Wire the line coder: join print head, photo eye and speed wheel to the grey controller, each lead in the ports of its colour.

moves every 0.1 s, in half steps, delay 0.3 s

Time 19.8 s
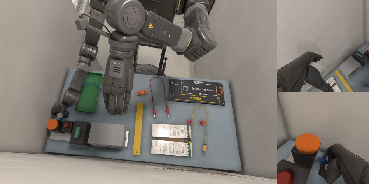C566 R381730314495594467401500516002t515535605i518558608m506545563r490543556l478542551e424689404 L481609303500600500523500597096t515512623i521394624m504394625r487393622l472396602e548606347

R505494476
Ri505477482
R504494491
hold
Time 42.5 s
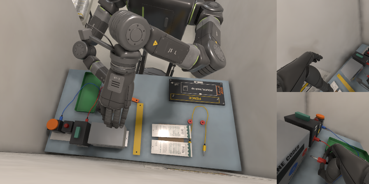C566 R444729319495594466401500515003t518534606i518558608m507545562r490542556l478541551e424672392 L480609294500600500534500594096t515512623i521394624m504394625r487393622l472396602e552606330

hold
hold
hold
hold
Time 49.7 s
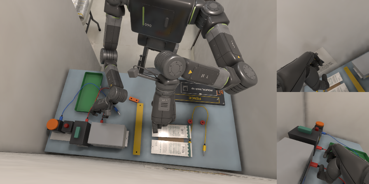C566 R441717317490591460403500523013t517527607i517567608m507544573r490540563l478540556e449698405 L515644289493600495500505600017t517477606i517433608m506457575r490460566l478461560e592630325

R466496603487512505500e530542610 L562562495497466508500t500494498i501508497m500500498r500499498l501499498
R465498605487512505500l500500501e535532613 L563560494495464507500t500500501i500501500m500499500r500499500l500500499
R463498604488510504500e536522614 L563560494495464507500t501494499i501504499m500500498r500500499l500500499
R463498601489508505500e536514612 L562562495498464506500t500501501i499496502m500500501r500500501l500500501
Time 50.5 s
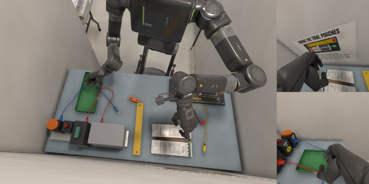C566 R427714360478581445407500537012t517527607i517567608m507543574r490540566l478540559e457709450 L542671285488598484449507586009t517471606i518436607m506457574r490460565l478461559e611645332

L560562491495466507500
R498500499 L560562491497466508500
L560562491497468508500
L561562494497468505500e524514522
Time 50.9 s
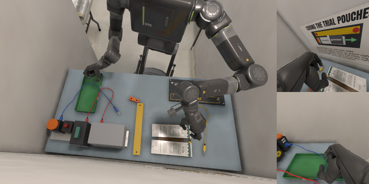C566 R425714368477580444408500538012t517527607i517567608m507543574r490540566l478540559e457709456 L555685283488597477428507569012t517472606i517434608m506457574r490460566l479461560e618651338

L562562492497470505500
L560562491497472505500
L559562493497474505500
L557564492497476505500
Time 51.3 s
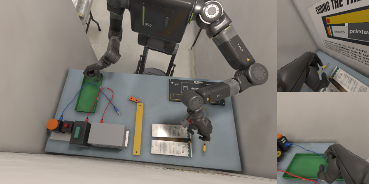C566 R425714368477580445408500538012t517527607i517567608m507543574r490540566l478540559e457709456 L569699281489595472413504550012t517472606i517434608m506457574r490460566l479461560e623654343

L554564489498478503500
L550568489498480503500
L544570487498484503500
L535568486
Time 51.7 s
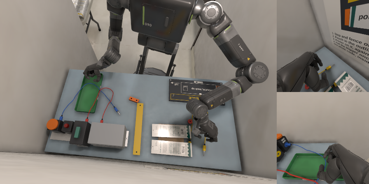C566 R425714368477580445408500538012t517527607i517567608m507543574r490540566l478540559e457709456 L582713279491594468405501532012t517472606i517434608m506457574r490460566l479461560e626658347

L525560486
L514544490500500500500
L508526496
L502510497
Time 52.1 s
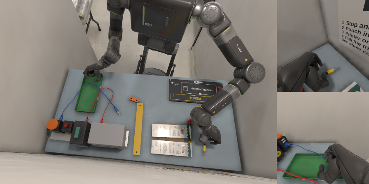C566 R425714368477580445408500538012t517527607i517567608m507543574r490540566l478540559e457709456 L591728276492594466403500523012t517472606i517434608m506457574r490460566l479461560e625663349

hold
hold
hold
hold
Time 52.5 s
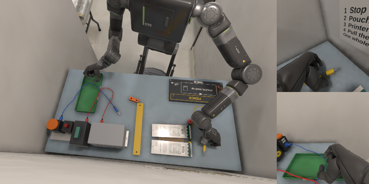C566 R425714368477580445408500538012t517527607i517567608m507543574r490540566l478540559e457709456 L593734274492594467403500523012t517472606i517434608m506457574r490460566l479461560e625665349

hold
R496502499 L497496500
R493502500 L497494500
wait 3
L495514494500502500500
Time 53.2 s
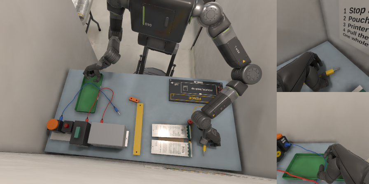C566 R424714368477580445408500538012t517527607i517567608m507543574r490540566l478540559e457708456 L593733274492594466403500523012t517472606i517434608m506457574r490460566l479461560e625664349

L489528487
L488534486500504500500
L491528491t501497500i501503500
L493520495500502500500t501495500i501505500
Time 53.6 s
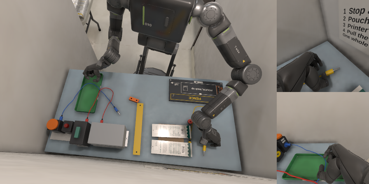C566 R424714368477580445408500538012t517527607i517567608m507543574r490540566l478540559e457708456 L592735274491594467403500524012t517472606i517434608m506457574r490460566l479461560e623666349

L497512498i501505500
L498506499t500497500i500505500
Li500505500
L499498502t500499500i501506500
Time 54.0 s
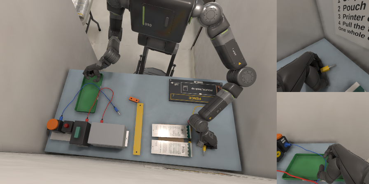C566 R424714368477580445408500538012t517527607i517567608m507543574r490540566l478540559e457708456 L591741272491594467403500526007t518469606i518437608m506457574r490460566l479461560e620668348

Lt500500499i500503498m500500499r500500499l500500499
Lt501495497i501505496m500500497r500500497l500500497
Lt501491495i502507494l501500497
Lt501492496m500500497r500500497
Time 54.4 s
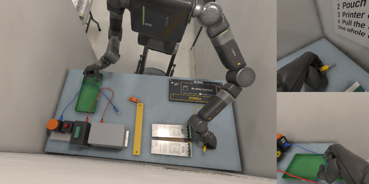C566 R424714368477580445408500538012t517527607i517567608m507543574r490540566l478540559e457708456 L591742272491594467403500526004t518468607i518441609m506457574r490460566l479461560e620669348

Lt500491496i501509496m500500497r500500497l501499498e498510506
Lm500500497l501500498e496528517
L497498500t501492497m500500497r500500497l500500498e493540524
Li502510495m500500497r500500497l500500498e490544527
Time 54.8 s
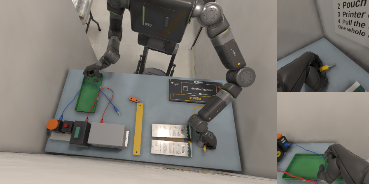C566 R424714368477580445408500538012t517527607i517567608m507543574r490540566l478540559e457708456 L591742272491594467403500526002t518466605i520442607m506457571r490460563l479461557e620669349

Le486544530
Lt501492496m500500497r500499497l500499498e481544530
Le476544530
Le474544530
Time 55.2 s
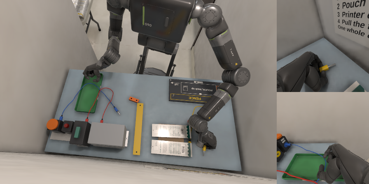C566 R424714368477580445408500538012t517527607i517567608m507543574r490540566l478540559e457709456 L590742272491594467403499526002t518466606i518442608m506457567r490460559l479460554e618678354

Lm500499498r499499499l500499499e469546530
Le464544531
Le459542530
L498498499m500499499r500499499l500499499e453540528
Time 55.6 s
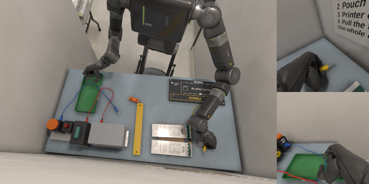C566 R424714368477580445408500538012t517527607i517567608m507543574r490540566l478540559e457709456 L590742272490594467403499526002t518466606i518442608m506457564r490459557l479459552e612688361

Le450538526
Le445534525
Le442530523
Le442526520
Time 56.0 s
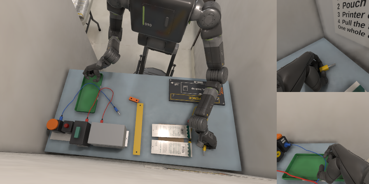C566 R424714368477580445408500538012t517527607i517567608m507543574r490540566l478540559e457709456 L590742272490594467403499526003t518466606i518442608m506455562r490458556l478458551e603697367

R500500500
L500498500
hold
hold
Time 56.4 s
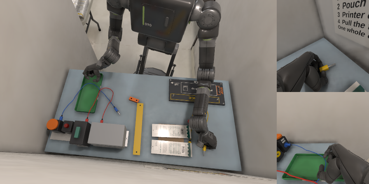C566 R424714368477580445408500538012t517527607i517567608m507543574r490540566l478540559e457709456 L590742272490594467403499526003t518466606i518442608m506455562r490457556l478458551e592702371

hold
L499480502498494503500
L499456504498488506500
L501430513499484509500
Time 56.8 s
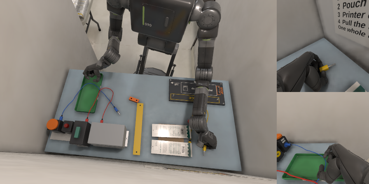C566 R424714368477580445408500538012t517527607i517567608m507543574r490540566l478540559e457709456 L591742272491594467403500526003t518466606i518442608m506455562r490457556l478458551e592702370

L504410522499482512500
L508400530500482514500
L508398533500482517500
L509398536499486519500
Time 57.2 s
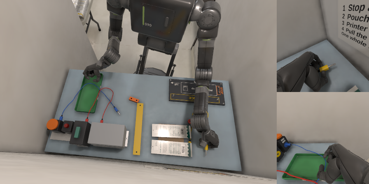C566 R424714368477580445408500538012t517527607i517567608m507543574r490540566l478540559e457709456 L591731273489593464402495517003t518466606i518442608m506455562r490457556l478458551e591701370

L511396537496490519500
L514400532492492521500
L516398526489496522500e474490474
L520398524489498519500e403486460
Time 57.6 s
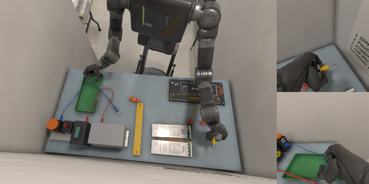C566 R424714368477580445408500538012t517527607i517567608m507543574r490540566l478540559e457709456 L593709281481590462402482506003t518466606i518442608m506455562r490457556l478458551e590700367

L521402525488500516500e355470446
L519406528488502514500e359448436
L519404528487504508500e385426430
L524404529490504500500e414414431
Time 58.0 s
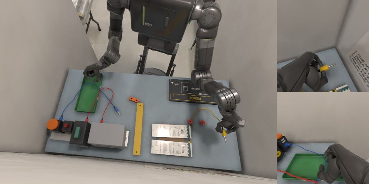C566 R424714368477580445408500538012t517527607i517567608m507543574r490540566l478540559e457708456 L597687286469583454406467505003t518466606i518442608m506455562r490457556l478458551e573697359

L526406529492504494500e440410435
L526406529495502487500e465416443
L528404530498498479500e484424450
L532404530501492474500e505438459
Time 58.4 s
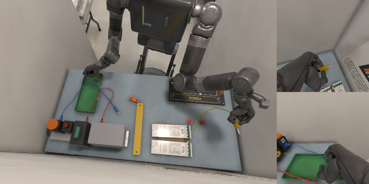C566 R424714368477580445408500538012t517527607i517567608m507543574r490540566l478540559e457708456 L601666292463577448408463511003t518466606i518442608m506455562r490457556l478458551e554679345

L535404527504488471500e506440465
L532404520502484470500e496438470
L527408514498482472500e492444477
L517422507497484476500e490456486
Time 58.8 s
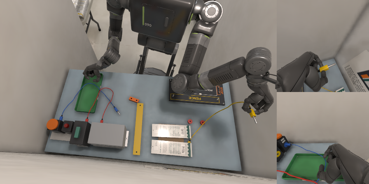C566 R424714368477580445408500538012t517527607i517567608m507543574r490540566l478540559e457708456 L609646299477581446403478509003t518466606i518442608m506455562r490457556l478458551e553664336

L509444501500486483500e493472493
L502470497500492490500
L501490498
L500500500500498500500
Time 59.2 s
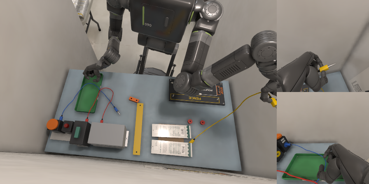C566 R424714368477580445408500538012t517527607i517567608m507543574r490540566l478540559e457708456 L614629301499583444400497497003t518466606i518442608m506455562r490457556l478458551e551655332

L500500500
hold
hold
hold
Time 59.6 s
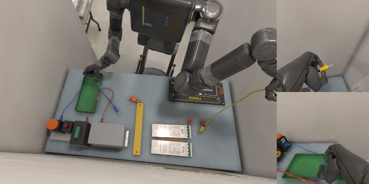C566 R424714368477580445408500538012t517527607i517567608m507543574r490540566l478540559e457708456 L615627301503583444400500494003t518466606i518442608m506455562r490457556l478458551e551655332

hold
L500500500
hold
hold
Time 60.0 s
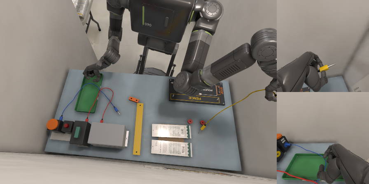C566 R424714368477580445408500538012t517527607i517567608m507543574r490540566l478540559e457708456 L615627301503583444400500494003t518466606i518442608m506455562r490457556l478458551e551655332

hold
hold
L491486496487500498500e503510502
L479474488473500496500e498516506
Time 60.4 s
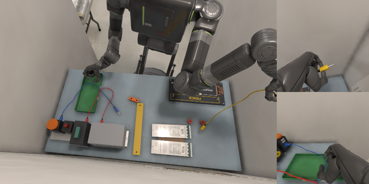C566 R424714368477580445408500538012t517527607i517567608m507543574r490540566l478540559e457708456 L615627301503583444400500494003t518466606i518442608m506455562r490457556l478458551e551655332

L471468482469500495500e504524508
L462464478468502497500e504524508
L457460474467502498500e501520508
L453458469467504498500e499518509
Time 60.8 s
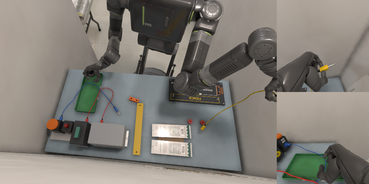C566 R424714368477580445408500538012t517527607i517567608m507543574r490540566l478540559e457709456 L612623299504575434400501494003t518466606i518442608m506455562r490457556l478458551e551658333

L450458470467506498500e499516509
L449458468468506500500e498514506
L449458468470506501500e509514501
L450458470471508499500e509510501
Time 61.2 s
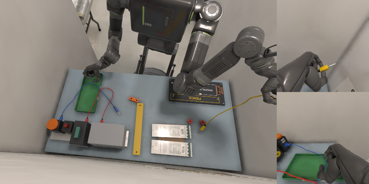C566 R424714368477580445408500538012t517527607i517567608m507543574r490540566l478540559e457708456 L603614292504557418400501496003t518466606i518442608m506455562r490457556l478458551e551662335

L456460471475506497500e497506505
L461462475478504497500e488502506
L467466481482502494500e495502504
L472468487485500494500e512504496
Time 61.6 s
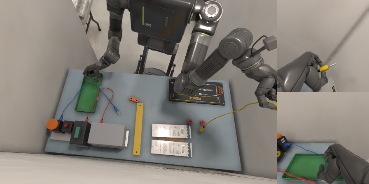C566 R424714368477580445408500538012t517527607i517567608m507543574r490540566l478540559e457709456 L592604285500538408400501500003t518466606i518442608m506455562r490457556l478458551e552664335

L474458501483498493500e524498490
L474446513480496491500e520490490
L464436523478498489500e526484484
L454434526478500487500e520480485
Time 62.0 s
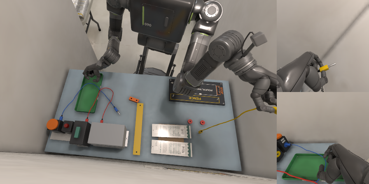C566 R424714368477580445408500538012t517527607i517567608m507543574r490540566l478540559e457709456 L585597282501525403400505500003t518466606i518442608m506455562r490457556l478458551e554664335

L451440527480500486500e501480491
L448448525484498484500e488484496
L443462525487498484500e484492501
L434474527489500485500e482498504
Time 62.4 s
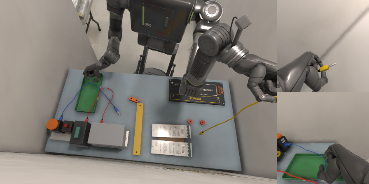C566 R424714368477580445408500538012t517527607i517567608m507543574r490540566l478540559e457709456 L576583286504509401401513497003t518466606i518442608m506455562r490457556l478458551e556660332

L424486532490504486500e476504510
L417496534492508487500e471508514
L410500537494510488500e471508514
L407498537491510489500e488496504
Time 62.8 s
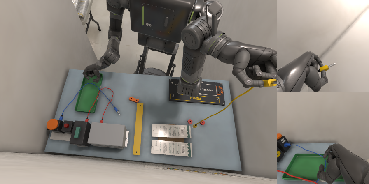C566 R424714368477580445408500538012t517527607i517567608m507543574r490540566l478540559e457708456 L563575292505500400403524495003t518466606i518442608m506455562r490457556l478458551e552659333

L412498533491510489500e493494500
L423500529491508489500e488498504
L437500524493506490500e493494500
L446498521491504491500e505488493
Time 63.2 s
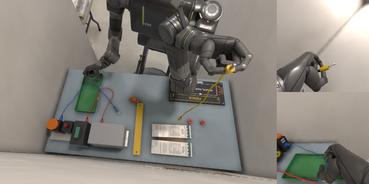C566 R424714368477580445408500538012t517527607i517567608m507543574r490540566l478540559e457708456 L543575301498493400405533499003t518466606i518442608m506455562r490457556l478458551e548659335

L454498519490504493500e501490496
L456500518490504493500e490496503
L457500516492506494500e488502506
L464498516491506496500e491502506
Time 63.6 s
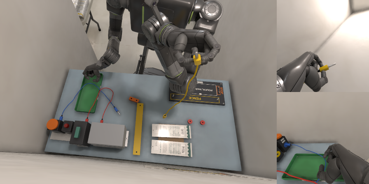C566 R424714368477580445408500538012t517527607i517567608m507543574r490540566l478540559e457709456 L529575306494487401408539500003t518466606i518442608m506455562r490457556l478458551e547657334

L475500511491504499500
L487500505493502500500
L496498502
hold
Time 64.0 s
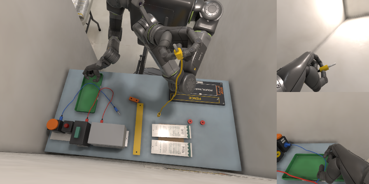C566 R424714368477580445408500538012t517527607i517567608m507543574r490540566l478540559e457708456 L520574310490480403410543501003t518466606i518442608m506455562r490457556l478458551e545658335

hold
hold
hold
L506498499
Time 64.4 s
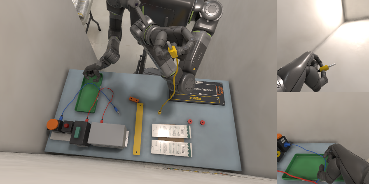C566 R424714368477580445408500538012t517527607i517567608m507543574r490540566l478540559e457708456 L519574310490478403409542500003t518466606i518442608m506455562r490457556l478458551e545658336

hold
hold
hold
hold
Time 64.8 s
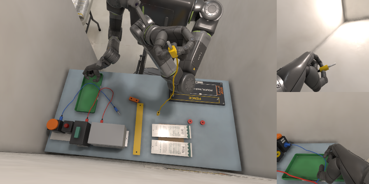C566 R424714368477580445408500538012t517527607i517567608m507543574r490540566l478540559e457708456 L519574310489478403409543500003t518466606i518442608m506455562r490457556l478458551e546658336

hold
hold
hold
hold
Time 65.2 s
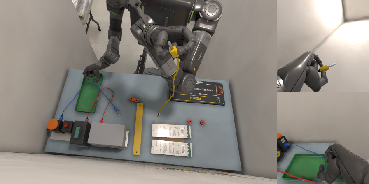C566 R424714368477580445408500538012t517527607i517567608m507543574r490540566l478540559e457708456 L519574310489478403409543500003t518466606i518442608m506455562r490457556l478458551e546658336

hold
hold
hold
hold
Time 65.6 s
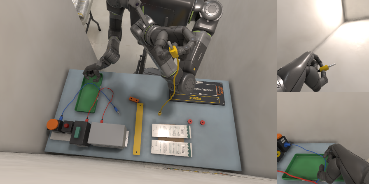C566 R424714368477580445408500538012t517527607i517567608m507543574r490540566l478540559e457708456 L519574310490478403409543500003t518466606i518442608m506455562r490457556l478458551e546658336

hold
hold
hold
hold
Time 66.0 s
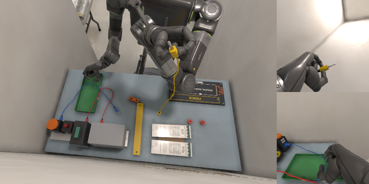C566 R424714368477580445408500538012t517527607i517567608m507543574r490540566l478540559e457708456 L519574310490478403409543500003t518466606i518442608m506455562r490457556l478458551e546658336

hold
L503520502500500503500
L504544505504500505500
L504570505511500508500e507544517
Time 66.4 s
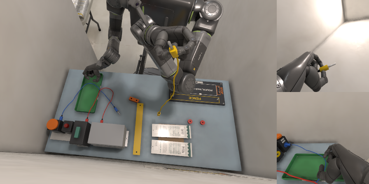C566 R424714368477580445408500538012t517527607i517567608m507543574r490540566l478540559e457708456 L519574310490478403409543500003t518466606i518442608m506455562r490457556l478458551e546658336

L505588506516502509500e507554525
L501596516517506510500e510554527
L497592532518510513500e507546525
L491582550516516516500e500534524
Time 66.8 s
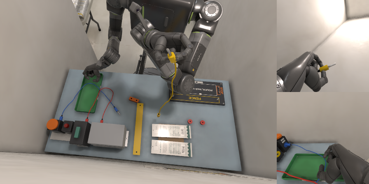C566 R424714368477580445408500538012t517527607i517567608m507543574r490540566l478540559e457709456 L520586311490482402408538502003t518466606i518442608m506455562r490457556l478458551e547667339

L484578560516522519500
L479580557519522518500e478558563
L475586546521520515500e479570578
L473592535524520512500e490570583
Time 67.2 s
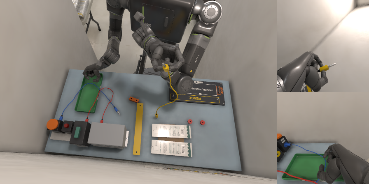C566 R424714368477580445408500538012t517527607i517567608m507543574r490540566l478540559e457709456 L518606319481493402405528516003t518466606i518442608m506455562r490457556l478458551e547677346

L474596523526518511500e500564579
L474598519529516511500e510556576
L472600515531516512500
L469600505531516512500
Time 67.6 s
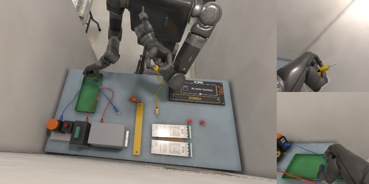C566 R424714368477580445408500538012t517527607i517567608m507543574r490540566l478540559e457709456 L511626329466506406407514534003t518466606i518442608m506455562r490457556l478458551e545692363

L469600495532514510500e524532546
L466598486532510510500e522520528
L463596479535508510500e518512516
L463596476536508511500e514508508
